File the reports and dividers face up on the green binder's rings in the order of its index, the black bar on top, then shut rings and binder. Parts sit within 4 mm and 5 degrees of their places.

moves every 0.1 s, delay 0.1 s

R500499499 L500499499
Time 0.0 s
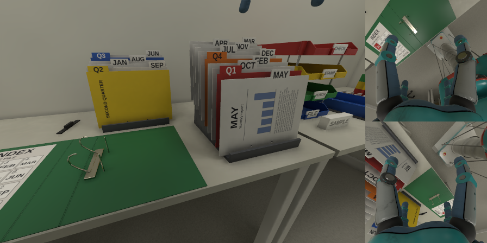C525 R536483312500600500408500460126t500427623i572500623m500572623r428500623e605420294 L459474303499600500591500540126t500573623i573500623m500427623r427500623e408432254 E476525

R500497499 L500497499
R500494499e502500503 L501493499e500498501
R501489499e503498506 L501488499e500495502
R501485499e503494506 L501485499e499490501
R500480499e502489505 L500481499e500486501
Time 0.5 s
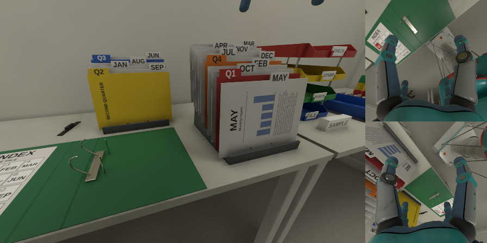C525 R536483312500600500408500460126t500427623i572500623m500572623r428500623e605423295 L459474303499600500591500541126t500573623i573500623m500427623r427500623e408434254 E476525

R500477499e502486504 L500477499e501484500
R500474499e502486503 L500473499e502482500
R501476499e502486503 L501476499e501483500
R500477499e501485503 L501478499e501482500
R500480499e501484502 L500480499e500483500
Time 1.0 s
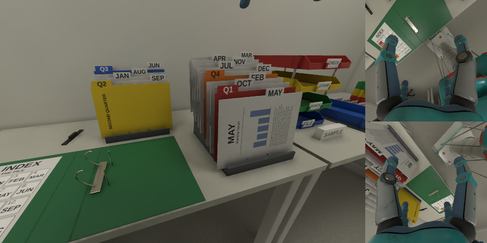C525 R536481312500600500408501460126t500427623i572500623m500572623r428500623e606426297 L459473303500600500591500541126t500573623i573500623m500427623r427500623e409436254 E476525

R500480499e501484502 L500479499e500483500
R500479499e501484502 L500479500e501482500
R501479500e501484502 L500479500e500482500
R501480499e501484502 L500480499e500482500
R500480499e501484502 L501480499e500483500
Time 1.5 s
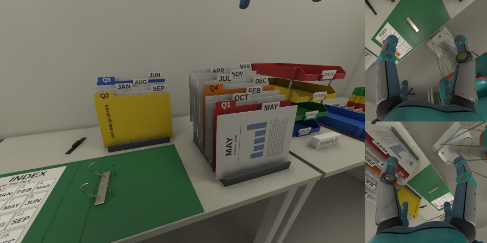C525 R536482312500600500408501460126t500427623i572500623m500572623r428500623e606428299 L459473304499600500591501541126t500573623i573500623m500427623r427500623e409436254 E476525

R500479499e500484502 L501479499e500482500
R500479500e500484502 L500479499e500482500
R500480499e501484502 L500480499e500483500
R500480499e501484502 L501480499e500483501
R500480499e501484502 L501480499e500482501
